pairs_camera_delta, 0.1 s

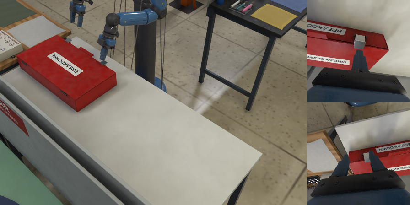R -488 -500 2035, -22 82 53, 74 50 -46, 60. L -290 -255 1844, -31 85 42, 75 49 -45, 0. Base. Camera 1305, 3 -69 -72

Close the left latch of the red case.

R: position x=+1 y=-1 z=+0 rotation rx=+0.0 ry=+0.0 rz=+0.0 | L: position x=+21 y=-20 z=+1 rotation rx=+1.2 ry=+0.9 rz=-0.1 grip=+34 | base forward=+0 left=+0 turn_left=+0.0
